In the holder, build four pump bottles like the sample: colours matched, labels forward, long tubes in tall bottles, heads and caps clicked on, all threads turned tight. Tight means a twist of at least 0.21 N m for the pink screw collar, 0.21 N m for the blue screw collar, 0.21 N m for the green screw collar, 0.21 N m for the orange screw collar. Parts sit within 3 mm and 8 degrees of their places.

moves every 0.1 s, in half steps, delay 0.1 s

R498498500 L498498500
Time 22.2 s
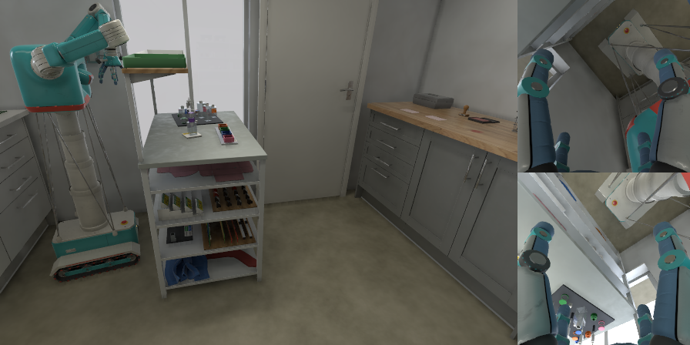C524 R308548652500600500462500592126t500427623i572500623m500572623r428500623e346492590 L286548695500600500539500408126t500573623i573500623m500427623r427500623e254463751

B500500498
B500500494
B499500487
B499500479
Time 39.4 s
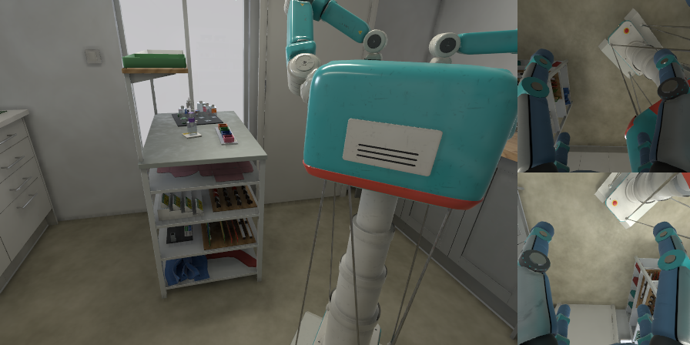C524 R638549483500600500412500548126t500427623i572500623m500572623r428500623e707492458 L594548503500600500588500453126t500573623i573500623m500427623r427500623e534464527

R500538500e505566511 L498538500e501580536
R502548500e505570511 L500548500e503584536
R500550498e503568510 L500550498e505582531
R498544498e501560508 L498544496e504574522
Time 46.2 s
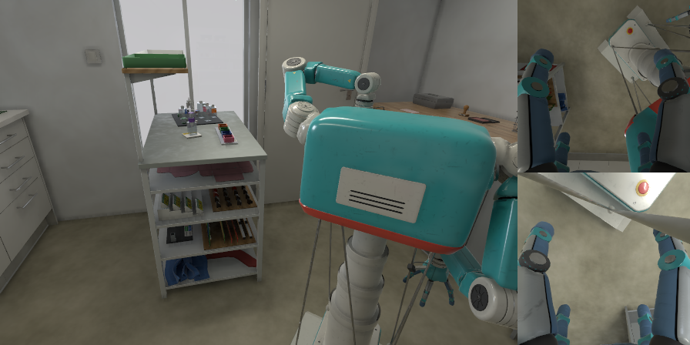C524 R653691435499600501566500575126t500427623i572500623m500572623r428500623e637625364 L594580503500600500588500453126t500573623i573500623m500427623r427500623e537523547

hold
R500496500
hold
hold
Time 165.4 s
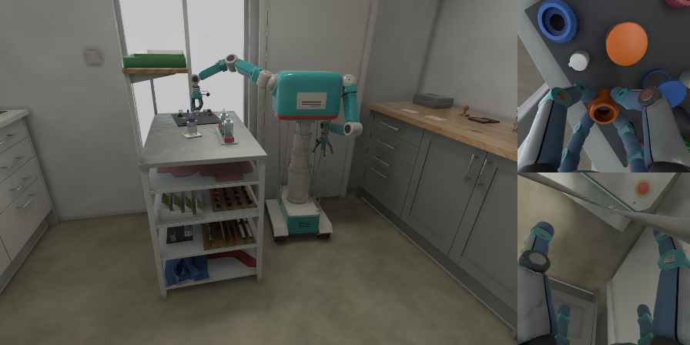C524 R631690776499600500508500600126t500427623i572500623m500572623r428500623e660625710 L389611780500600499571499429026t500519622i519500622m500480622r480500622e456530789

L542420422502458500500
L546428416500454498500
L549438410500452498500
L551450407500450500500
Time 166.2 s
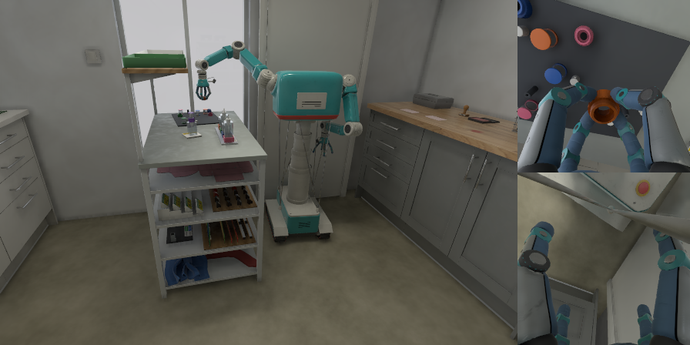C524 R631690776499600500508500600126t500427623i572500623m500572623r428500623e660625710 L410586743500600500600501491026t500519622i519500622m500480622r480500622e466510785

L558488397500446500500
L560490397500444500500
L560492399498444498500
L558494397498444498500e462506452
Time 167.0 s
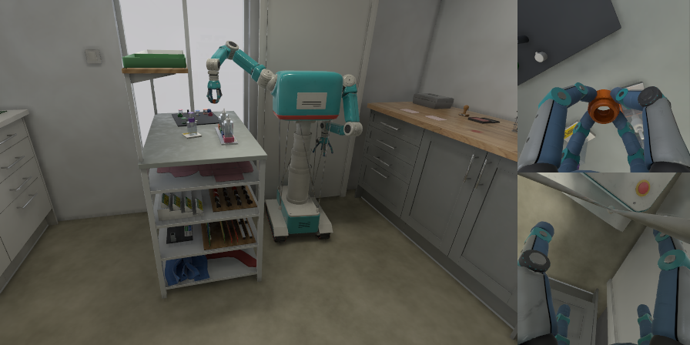C524 R631690776499600500508500600126t500427623i572500623m500572623r428500623e660625710 L435583699500600500573500569026t500519622i519500622m500480622r480500622e452511767

L558510403500446500500
L550510414500452500500
L538510435500464500500
L522508462498478500500
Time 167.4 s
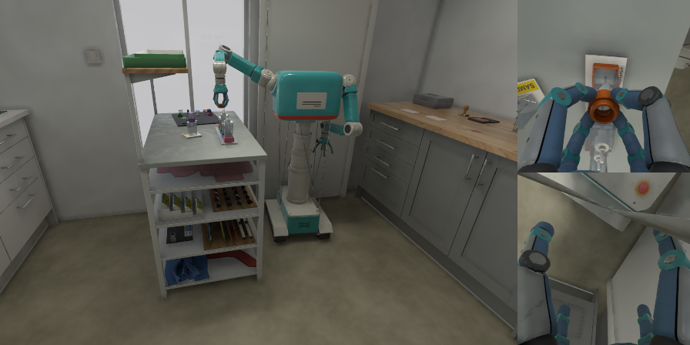C524 R631690776499600500508500600126t500427623i572500623m500572623r428500623e660625710 L448585679500600501540499591026t500519622i519500622m500480622r480500622e443517749

L510502485
hold
hold
hold
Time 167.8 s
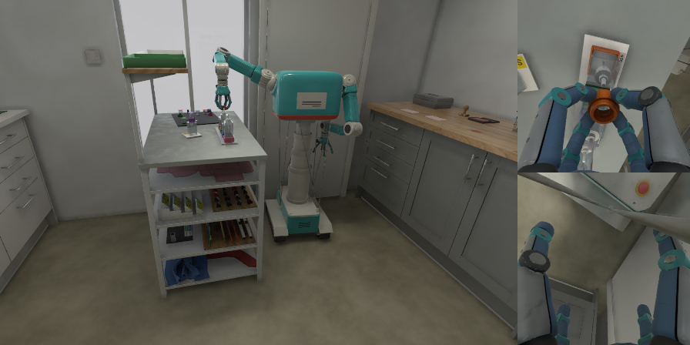C524 R631690776499600500508500600126t500427623i572500623m500572623r428500623e660625710 L451586673500600500531500595026t500519622i519500622m500480622r480500622e442519744

L493510513500500498500
L488520523
L490528519498500498500
L495530510
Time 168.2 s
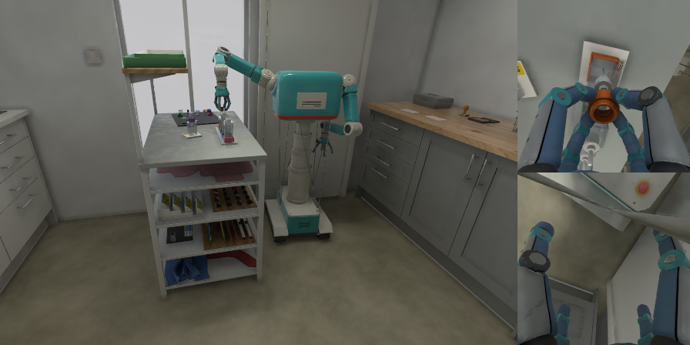C524 R631690776499600500508500600126t500427623i572500623m500572623r428500623e660625710 L449589676501600500531500595026t500519622i519500622m500480622r480500622e442519746

L500528504
L500522500
L500512500
hold
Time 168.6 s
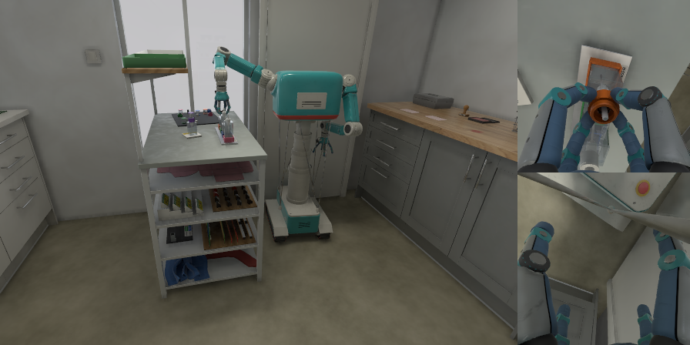C524 R631690776499600500508500600126t500427623i572500623m500572623r428500623e660625710 L449595677502600499531500595026t500519622i519500622m500480622r480500622e442519746

hold
L500502500502532498500t500484492i478500488m500523487r523500487
L500502500502566500500t500485492i479500489m500522488r522500488
L502502500500592500500t500486493i480500490m500521489r521500489
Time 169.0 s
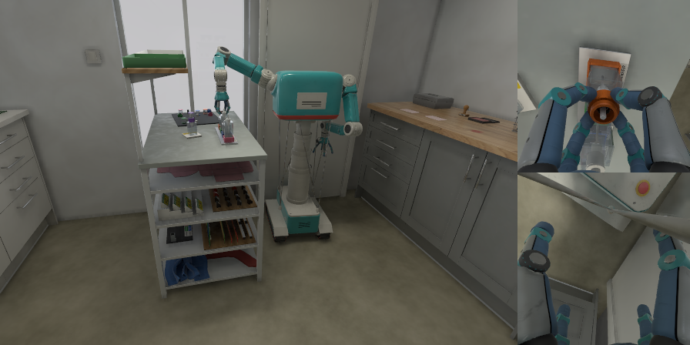C524 R631690776499600500508500600126t500427623i572500623m500572623r428500623e660625710 L448595677502600499546500589026t500519622i519500622m500480622r480500622e442519746

L502502502500608500500
L500502502500616500500
L502502500500620500500e509482493
L502502500500620500500
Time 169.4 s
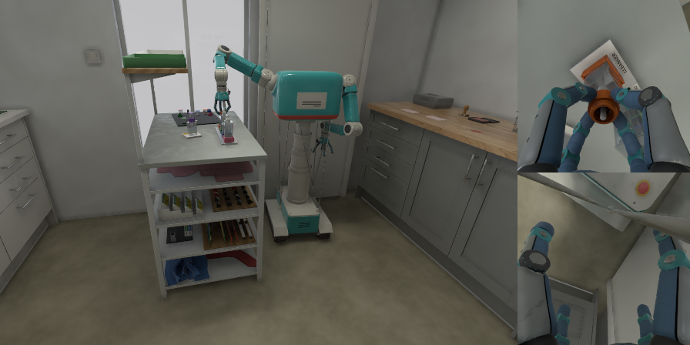C524 R631690776499600500508500600126t500427623i572500623m500572623r428500623e660625710 L449595677501600498595500530026t500519622i519500622m500480622r480500622e443517746

L502502502500618500500
L502502502500618500500
L502502500502620498500
L500502500500620498500
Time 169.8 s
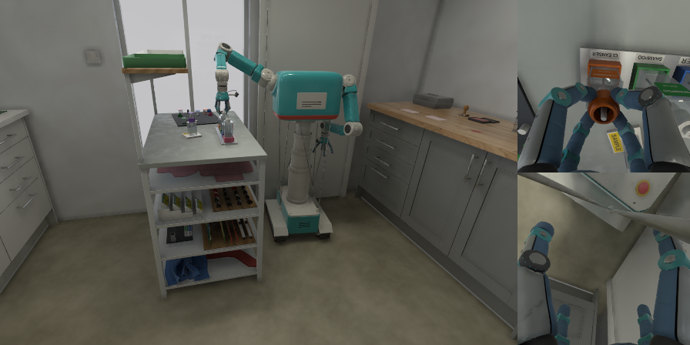C524 R631690776499600500508500600126t500427623i572500623m500572623r428500623e660625710 L449595677499600498584500446026t500519622i519500622m500480622r480500622e445513745

L500502500500620500500
L502502502502618500500
L502502500502618500500
L502502500500620500500
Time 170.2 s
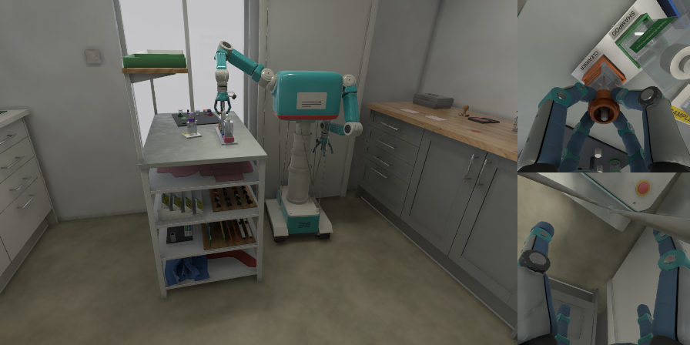C524 R631690776499600500508500600126t500427623i572500623m500572623r428500623e660625710 L449595677499600500513500401026t500519622i519500622m500480622r480500622e446511743

L502502500500620500500
L502502502500618500500
L500502500502618500500
L500502500502620500500
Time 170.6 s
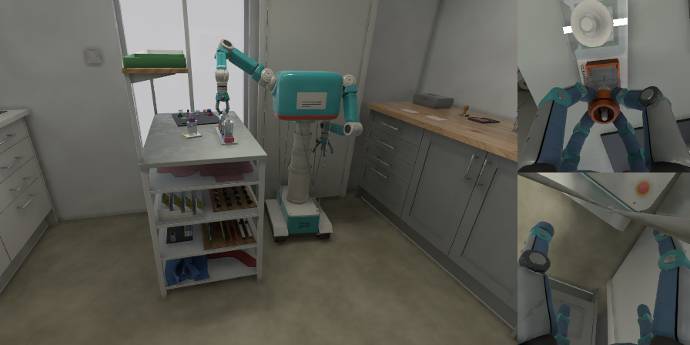C524 R631690776499600500508500600126t500427623i572500623m500572623r428500623e660625710 L449595677499600501432500426026t500519623i519500622m500480622r480500622e447509741

L502502500500620500500e511480485
L502502502500618500500e507490493
L502502502500618500500
L500502500500620500500e498502498
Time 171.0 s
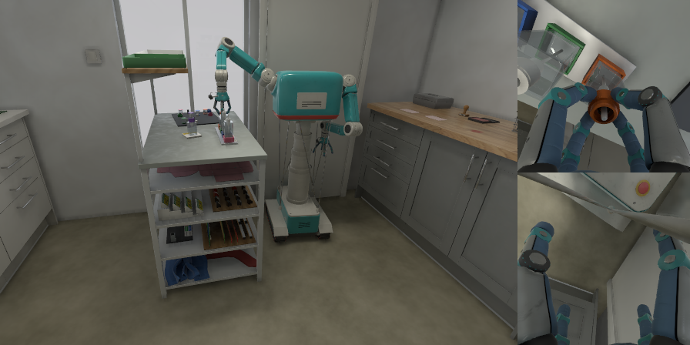C524 R631690776499600500508500600126t500427623i572500623m500572623r428500623e660625710 L449596677500600501401500515026t500519622i520500622m500480622r480500622e449506739

L500502500502616500500e496506500
L500502500500602498500
L502500500500582500500t500489495i485500493m500516492r516500492
L502500500502550500500t500496499i495500498m500506498r506500498
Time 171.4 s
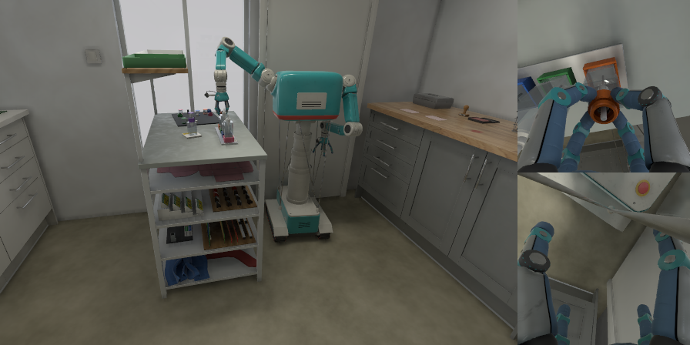C524 R631690776499600500508500600126t500427623i572500623m500572623r428500623e660625710 L448596677502600501433501574026t500519623i520500622m500480622r480500622e449506739

L502498500500514500500t500501500i501500500m500499500r499500500
L500498500500472500500t500502500i502500500m500498500r498500500
L502500500500436500500t500503500i503500500m500497500r497500500
L500500500500408498500t500504500i503500500m500496500r496500500
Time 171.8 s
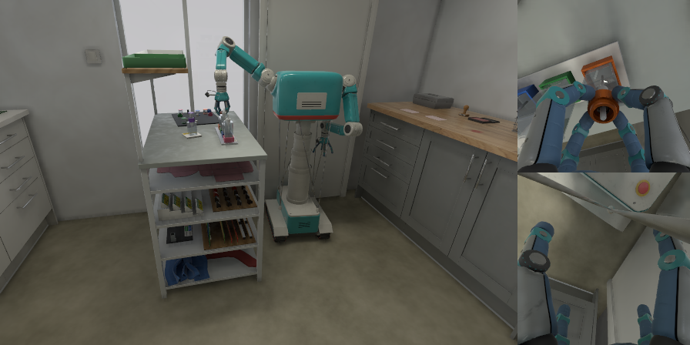C524 R631690776499600500508500600126t500427623i572500623m500572623r428500623e660625710 L449596677501600501431500573031t500522623i522500623m500477623r478500623e450505739

L502498500500390498500i503500500m500497500
L500496500498382500500r498500500
L500498500498382500500t500501500
L500498500500382500500t500502500i502500500m500499500r499500500
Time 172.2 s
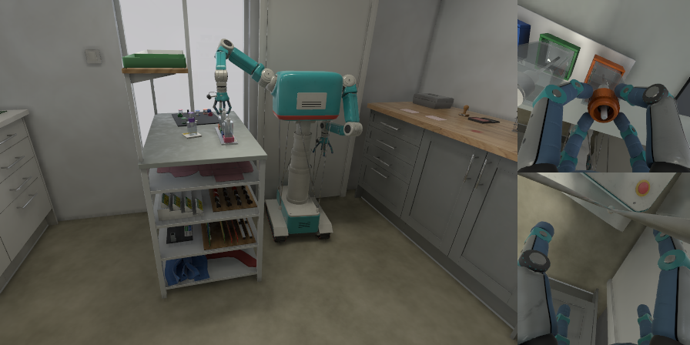C524 R631690776499600500508500600126t500427623i572500623m500572623r428500623e660625710 L449596677501600501400501500037t500525623i525500623m500474623r475500623e448508741

L500498500500380500500
L502498500500382498500r499500500
L500498502500382498500m500499500
L500498500498382498500
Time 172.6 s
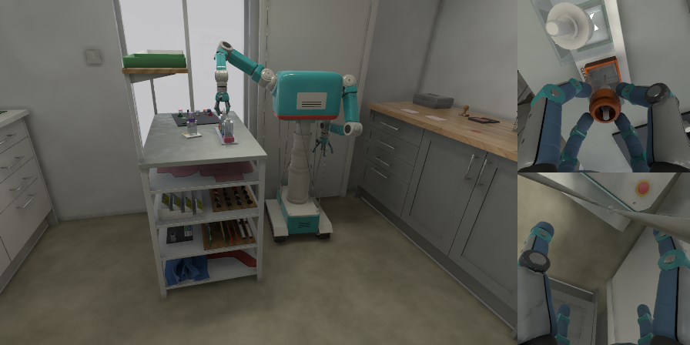C524 R631690776499600500508500600126t500427623i572500623m500572623r428500623e660625710 L449596677500600501436501423040t500527623i527500623m500474623r474500623e446511742

L500498500498382498500
L500498500500380500500
L500498500500380500500
L500498500500380500500
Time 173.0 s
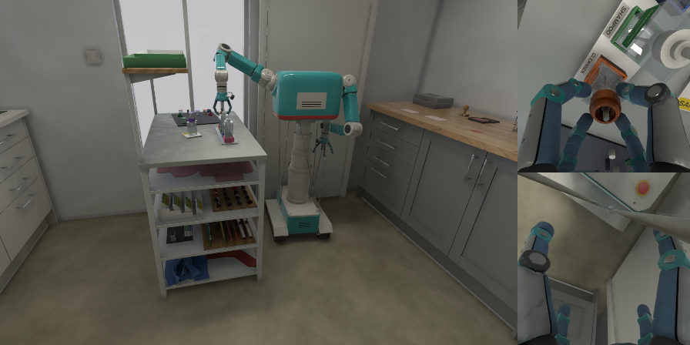C524 R631690776499600500508500600126t500427623i572500623m500572623r428500623e660625710 L449596677500600500519500402041t500527623i527500623m500473623r473500623e444514744

L500498500500382500500
L500498500500382498500
L500498500500382498500
L500498500500382500500
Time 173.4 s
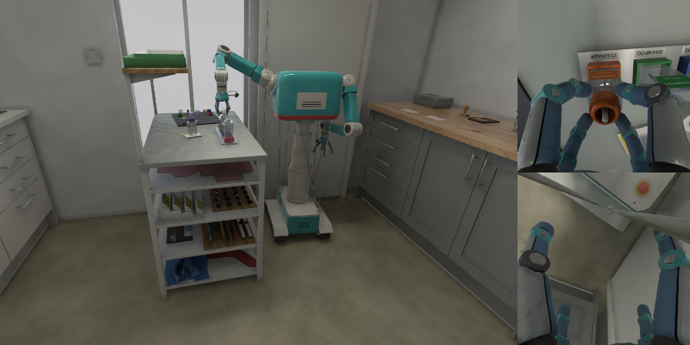C524 R631690776499600500508500600126t500427623i572500623m500572623r428500623e660625710 L449596677501600500588499453041t500527623i527500623m500473623r473500623e443517745

L500498500500380500500
L500498500500380500500
L500498498500382500500
L500498498500382500500
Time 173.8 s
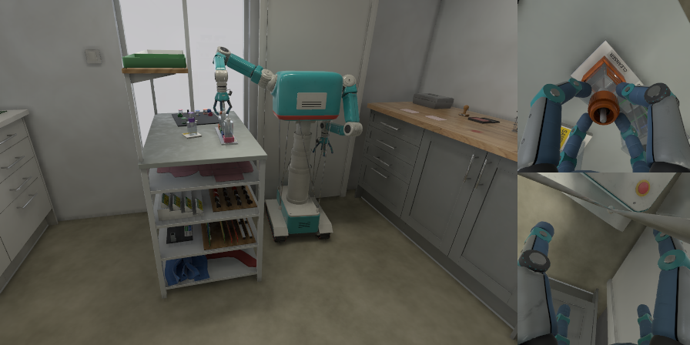C524 R631690776499600500508500600126t500427623i572500623m500572623r428500623e660625710 L449596677500600500592500538041t500527623i527500623m500473623r473500623e442519746

L500500500500384500500t500496500i497500500m500504500r503500500
L500498500500398500500t500495500i496500500r504500500
L500498500500418500500t500495500m500504500
L500498500500454500500t500496500i496500500m500504500r504500500
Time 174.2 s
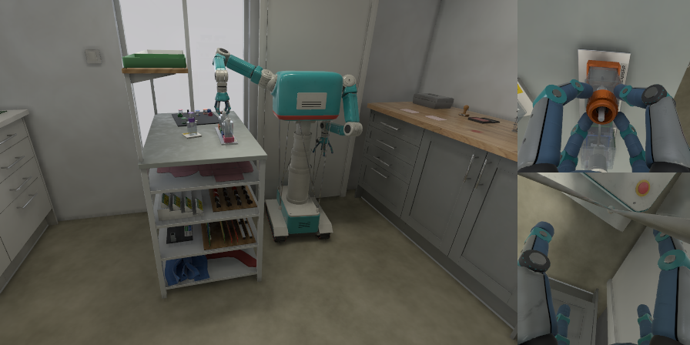C524 R631690776499600500508500600126t500427623i572500623m500572623r428500623e660625710 L449596677500600500537500593034t500523623i524500623m500476623r476500623e441521746

L500498500500484500500t500499500i499500500m500501500r501500500
Lt500494498i492500497m500509497r508500497
Lt500488494i483500492m500518492r517500492
L500498500500506500500t500488494i483500492m500518492r517500492
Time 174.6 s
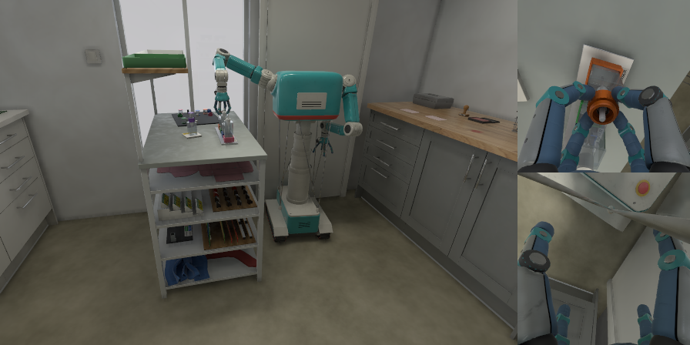C524 R631690776499600500508500600126t500427623i572500623m500572623r428500623e660625710 L449596677500600500524500597027t500520623i521500622m500479622r480500622e441521746

L500498500500532500500m500517492
L500498500500564500500t500489495i484500493
L500498500500592500500i483500492m500518491r516500492
L500498500500608500500t500488494r517500492
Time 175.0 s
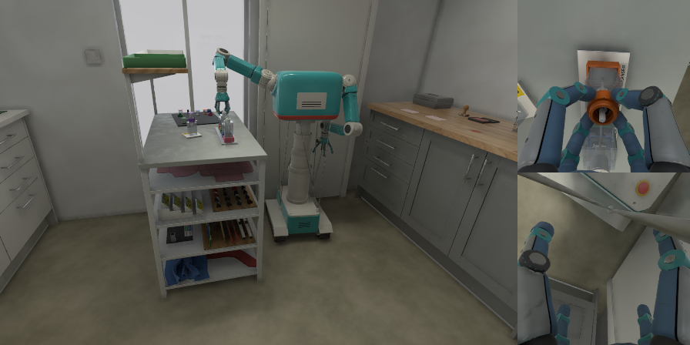C524 R631690776499600500508500600126t500427623i572500623m500572623r428500623e660625710 L449596677500600500554500584027t500519622i520500622m500479622r480500622e441521746

L500498500500616500500i482500492m500519491
L500498500500618500500i482500491r518500491
L500498500502618500500t500487494m500520490
L500498500502618500500i481500491r519500491
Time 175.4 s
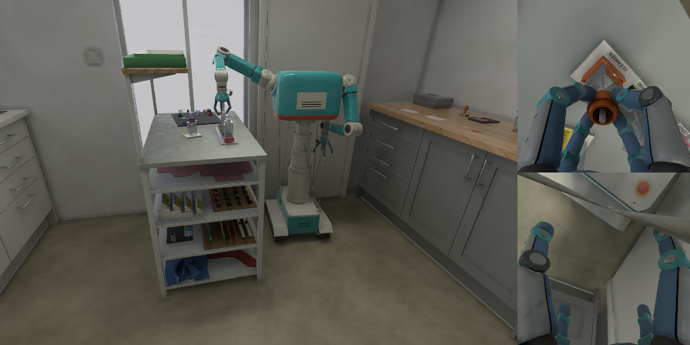C524 R631690776499600500508500600126t500427623i572500623m500572623r428500623e660625710 L449596677500600500599500514026t500519622i520500622m500479622r480500622e442519746

L500498500500618500500t500486493i481500490r519500490
L500498502500620502500i480500490m500521489e506482497
L500498502500620502500r520500490
L500498500500618500500i479500489
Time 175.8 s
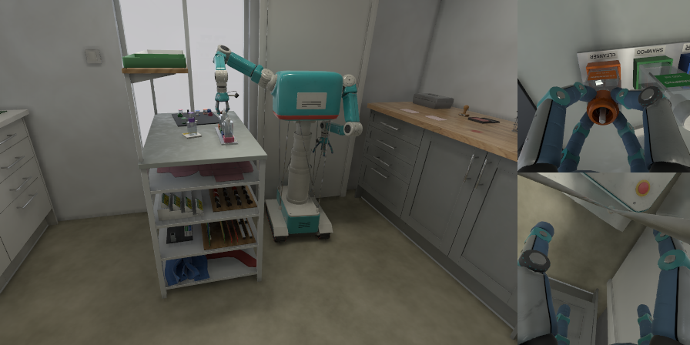C524 R631690776499600500508500600126t500427623i572500623m500572623r428500623e660625710 L449596677500600500574500432026t500519622i520500622m500479622r480500622e443517745

L500498500500618500500t500485492m500522488r521500489
L500498500500618500500i478500488m500523487
L502498500500618500500
L502498500500618500500
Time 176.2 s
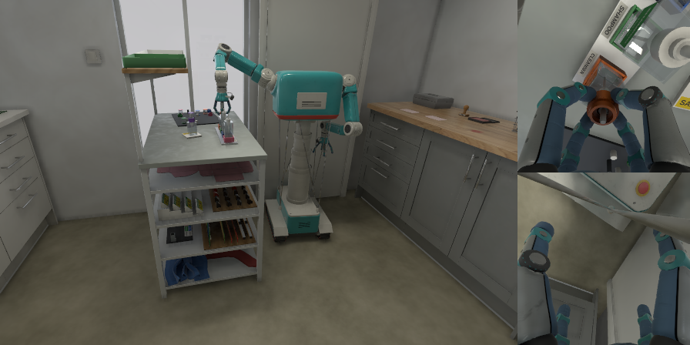C524 R631690776499600500508500600126t500427623i572500623m500572623r428500623e660625710 L449596677500600500495500400026t500519622i520500622m500479622r480500622e444514744

L500498502500618500500
L500498502502618500500
L500498500502620500500
L500500500500620500500
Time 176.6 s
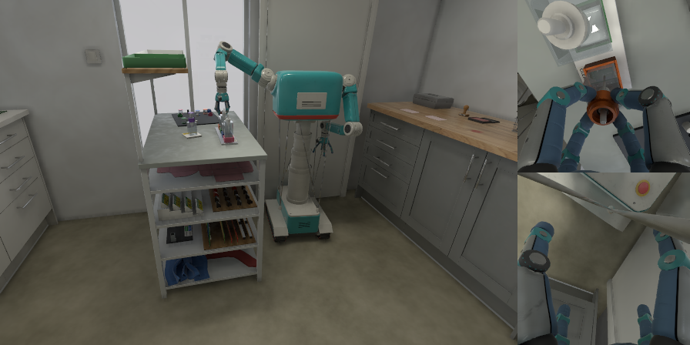C524 R631690776499600500508500600126t500427623i572500623m500572623r428500623e660625710 L449596677500600500420501440026t500519622i520500622m500479622r480500622e445512743

L500498500500618500500
L502498500500618500500
L502498500500618502500
L502498500502616500500
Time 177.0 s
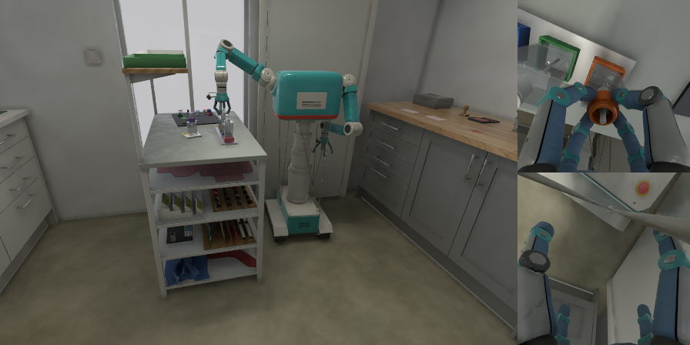C524 R631690776499600500508500600126t500427623i572500623m500572623r428500623e660625710 L449597677500600500403500524026t500519622i520500622m500479622r480500622e447509741

L500498500500602500500
L500498500500580500500t500488494i483500492m500518491r517500492
L500496500500548500500t500496499i494500498m500506498r506500498
L500496500500514500500t500501500i501500500m500499500r499500500
